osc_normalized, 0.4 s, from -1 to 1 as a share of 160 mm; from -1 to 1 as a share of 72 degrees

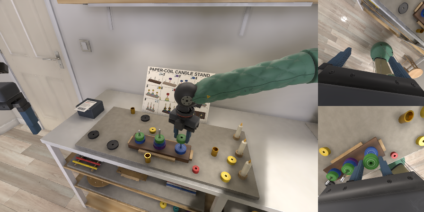R 602 -117 123, 0 0 -100, -61 -80 0, 43. L 447 363 326, 0 0 -100, 0 -100 0, 110. Camera 149 -1 585, 83 -3 -55, -4 -100 0

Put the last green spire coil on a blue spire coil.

[-0.001, -0.002, -0.011, 0.000, 0.000, 0.000, 0.41, 0.000, 0.000, 0.000, 0.000, 0.000, 0.000, -1.00]
